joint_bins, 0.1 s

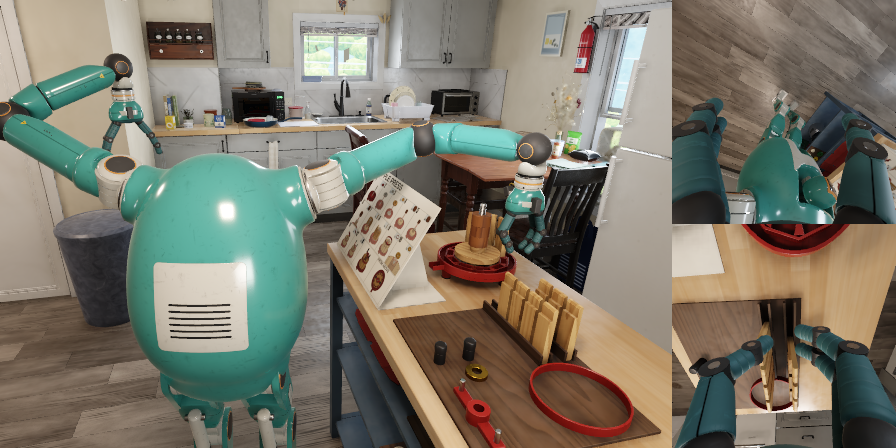R joints 103 73 97 92 77 92 114, -4 -699 185, 1 -1 -100, 21 -98 1, 24, tips 0 -21 145, 12 20 147, -12 20 147. L joints 124 99 -73 115 -55 110 0, 323 323 339, 0 0 -100, 64 -77 0, 126, tips 0 75 145, 12 -74 147, -12 -74 147. Torso joints 466. Base. Camera -942 -246 605, 93 -2 -36, -2 -100 1

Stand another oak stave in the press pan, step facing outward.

127 132 129 133 127 125 120 48 128 128 128 128 128 128 128 128 128 128 128 128 128 128 128 128 255 128 128 128 128 128 128 128 128 128 128 128 128 128
